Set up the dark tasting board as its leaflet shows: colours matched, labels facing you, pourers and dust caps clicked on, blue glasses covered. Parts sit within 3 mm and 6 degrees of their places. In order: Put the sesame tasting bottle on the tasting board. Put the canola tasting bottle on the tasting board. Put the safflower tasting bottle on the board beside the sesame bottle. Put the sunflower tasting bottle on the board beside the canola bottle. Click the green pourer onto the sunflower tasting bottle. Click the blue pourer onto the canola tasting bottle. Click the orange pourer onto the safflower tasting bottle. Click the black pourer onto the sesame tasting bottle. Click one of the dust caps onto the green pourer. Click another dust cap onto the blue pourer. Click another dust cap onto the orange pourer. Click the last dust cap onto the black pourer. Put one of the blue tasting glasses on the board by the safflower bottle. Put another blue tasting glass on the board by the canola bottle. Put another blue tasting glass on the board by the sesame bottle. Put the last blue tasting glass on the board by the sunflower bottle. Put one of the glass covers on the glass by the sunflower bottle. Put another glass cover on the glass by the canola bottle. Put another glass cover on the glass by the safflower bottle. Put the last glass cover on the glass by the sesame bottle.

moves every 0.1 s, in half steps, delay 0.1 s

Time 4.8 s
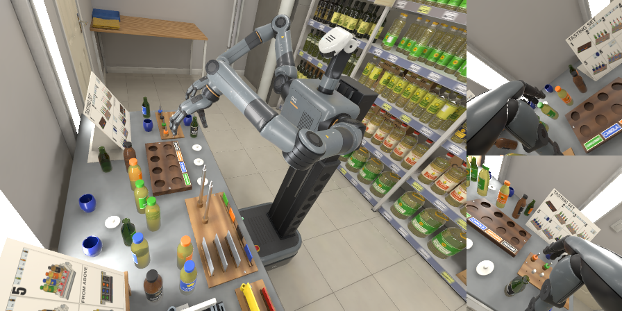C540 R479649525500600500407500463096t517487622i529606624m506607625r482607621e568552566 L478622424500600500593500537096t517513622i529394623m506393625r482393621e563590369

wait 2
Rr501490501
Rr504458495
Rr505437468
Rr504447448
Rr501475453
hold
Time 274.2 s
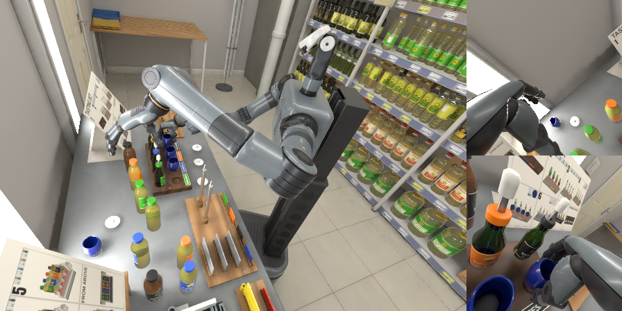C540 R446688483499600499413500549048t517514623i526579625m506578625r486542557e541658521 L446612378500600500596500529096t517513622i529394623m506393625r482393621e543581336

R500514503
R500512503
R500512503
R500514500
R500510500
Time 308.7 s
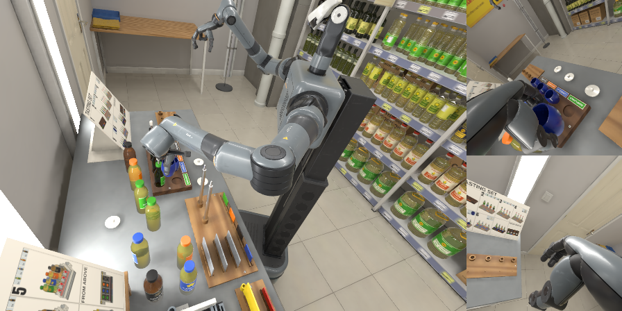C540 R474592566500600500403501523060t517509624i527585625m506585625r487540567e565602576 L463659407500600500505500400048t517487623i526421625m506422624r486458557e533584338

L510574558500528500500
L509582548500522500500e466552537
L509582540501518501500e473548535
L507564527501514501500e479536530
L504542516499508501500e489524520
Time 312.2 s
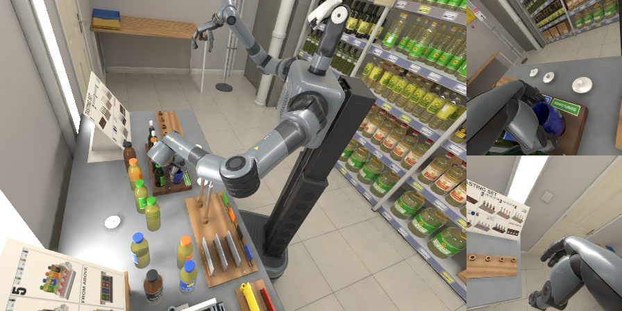C540 R474592567500600500403501523060t517509624i527585625m506585625r487540567e565602576 L467689425500600500477499403048t517487623i526421625m506423624r486458557e521604351

hold
L501500501
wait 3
L500500500501500496500
L500500500503500494500
L499500501503500494500
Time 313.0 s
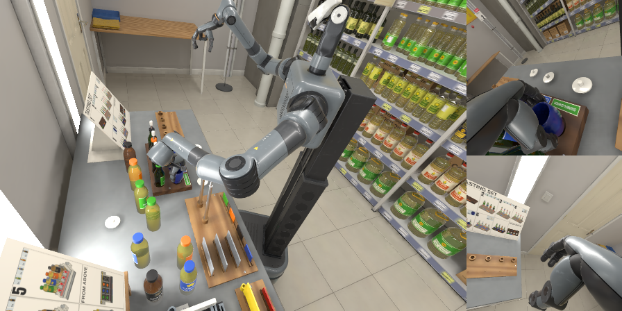C540 R474592566500600500403501523060t517509624i527585625m506585625r487540567e565602576 L467689425502600500477501403048t517487623i526421625m506423624r486458557e521605352

L500502500501500496500
L500502500
L500504500t502485498m500508499r500499500
L499506501
L500510503
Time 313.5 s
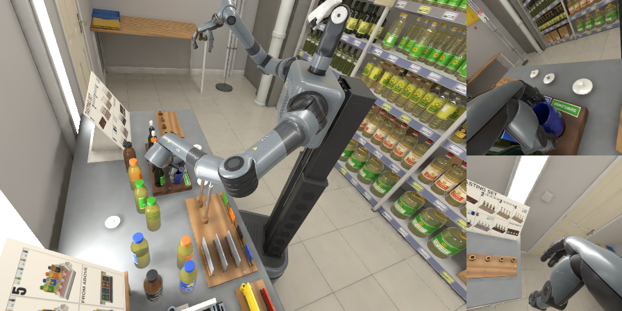C540 R474592567500600500403501523060t517509624i527585625m506585625r487540567e565602576 L467690425504600501477502403048t517487623i526421625m506423624r486458556e520606353

L500514503
L499516501
L500510500
hold
hold
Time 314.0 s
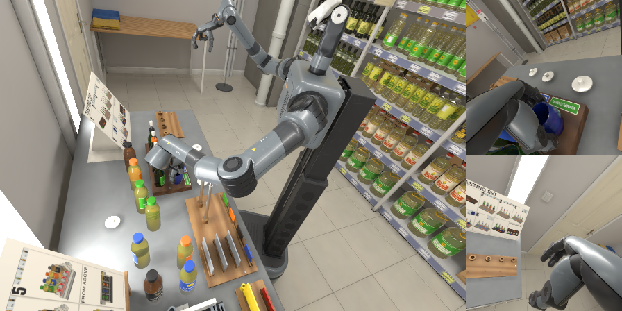C540 R474592566500600500403501523060t517509624i527585625m506585625r487540567e565602576 L467693426504600501477502403048t518487623i526421624m506424624r486457557e520608354

hold
Lt500492500i500504500m500503500
Lt500499500i500500501m500501500
Lt500501500i500499500m500499500
Lt500501500i500498500m500498500
Lt500502500i500498500m500497500
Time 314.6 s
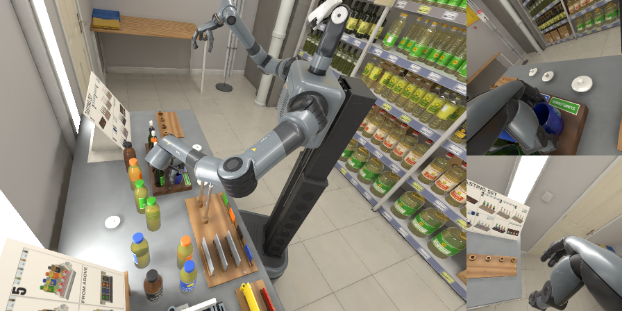C540 R474592567500600500403501523060t517509624i527585625m506585625r487540567e565602576 L467693426504600501477502403051t518489623i527420625m506422625r486457557e520608354

Lt500502500i500497500m500497500
L500500500t500504500i500496500m500494500r500502504
Lt500502500r500503506
Lm500496500r500503507
Lt499499500r500501506
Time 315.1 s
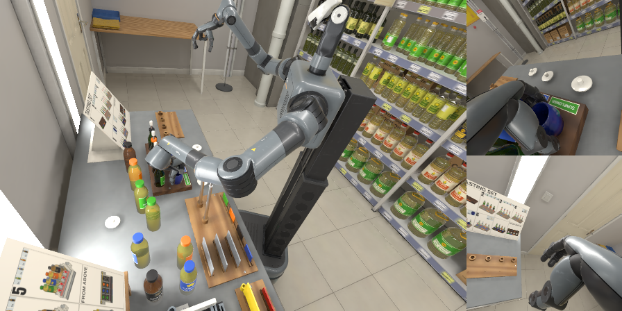C540 R474592567500600500403501523060t517509624i527585625m506585625r487540567e565602576 L467693426504600501477502403060t517492624i527415625m506416625r487460562e520608354

Lr500500504
hold
Lr500500501
Lr500500501
hold
L500496500
L500488500
L500474500
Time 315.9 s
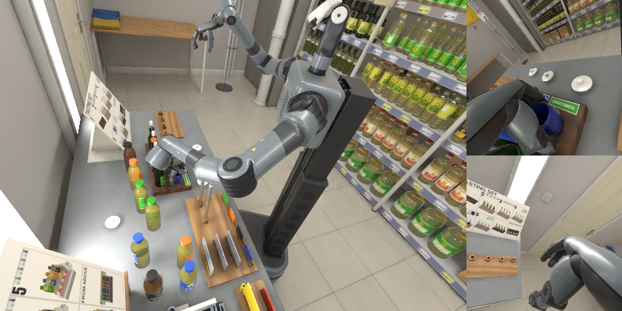C540 R474592567500600500403501523060t517509624i527585625m506585625r487540567e565602576 L467693426504600501477502403059t517491624i527415625m506415625r487460567e520607354

L501460499e497474489
L501446499t500494500i500505500m500506500
L497432497500498500500t500488500i499511500m500511500
L494418492499494499500t500488500i499512500m500512500
L489406486500490497500t500489500i499512500m500512500
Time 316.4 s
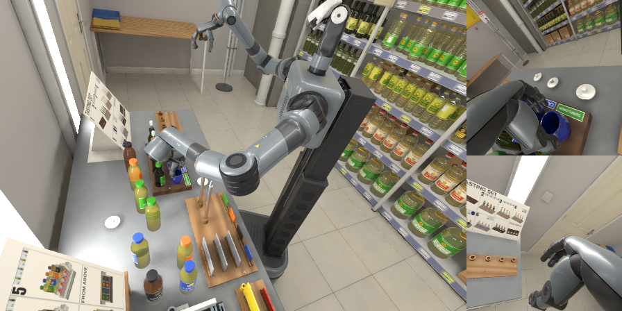C540 R474592567501600500403501523060t517509624i527585625m506585625r487540567e565602576 L467681426503600501478502403050t517487624i527420625m506420625r487460567e521601350

L484398479500484497500t500490500i499506500m500505500
L480396475500482500500t500496500i499506500m500505500e517444474
L479398473500480500500t500497500m500504500e518442476
L476402470499478499500m500502500e515446482
L473416465499474499500t501494499i500504499m500503499r500500499
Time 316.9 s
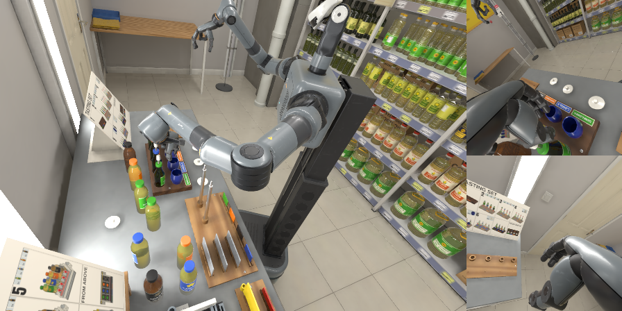C540 R474592566500600500403500523060t517509624i527585625m506585625r487540567e565602576 L462654420503600501492502400026t517475624i525433625m506432625r487460567e525587343

L467434462500470500500t500499500i500501500m500501500r500500501
L464458456499468501500t501494499i500503499m500504499r500500499
L460478452499464501500t500501500i500499500m500500501r500500501
L459494451500464500500m500499500
L459504451500464500500
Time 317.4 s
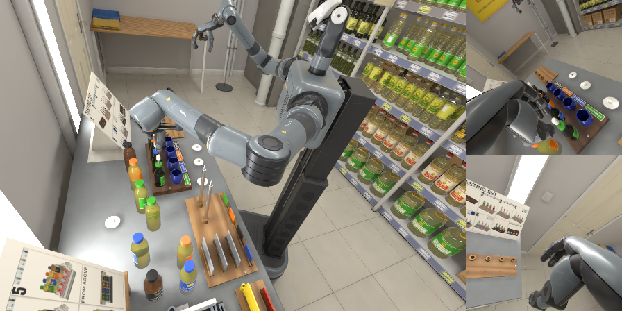C540 R474592567500600500403501523060t517509624i527585625m506585625r487540567e565602576 L453638409503600501521500402017t517470623i525436624m506436624r487460566e530578339

L459512451499462501500
L460516452499462501500
L462518451499464501500
L460520449499464501500
L459524451499462501500
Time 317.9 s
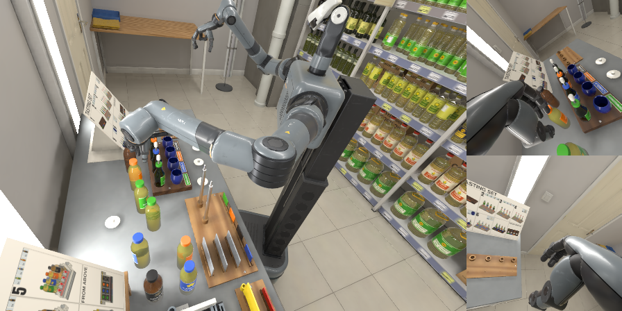C540 R474592567500600500403501523060t517509624i527585625m506585625r487540567e565602576 L442642395502600501553500415021t517472623i525434624m506434624r487460567e532578338

L460530452499462501500
L460542452499464501500
L462562456499466501500e489518506
L464580459500468503500e484528510
L467592462500470503500e482538513
